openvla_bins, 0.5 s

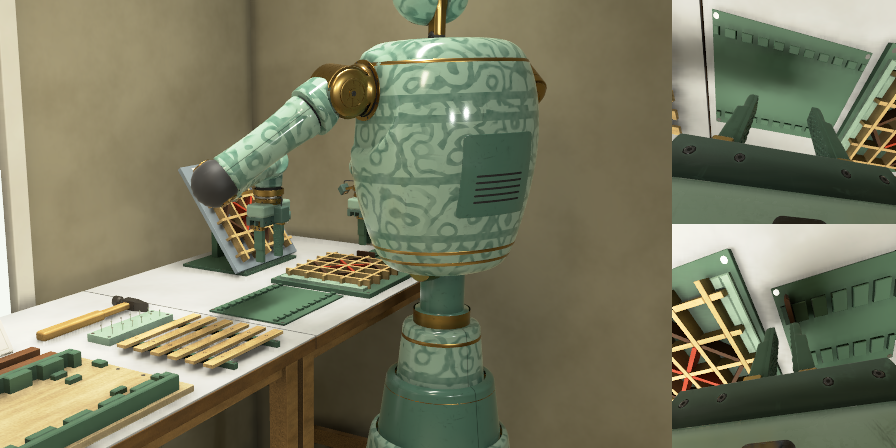R 80 44 2390, 0 98 20, 55 -17 82, 16. L -152 68 1983, 0 98 19, 50 -17 85, 60. Base. Camera 569, 0 -98 -20

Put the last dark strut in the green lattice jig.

130 134 138 127 121 126 37 128 128 128 128 128 128 140 128 128 128
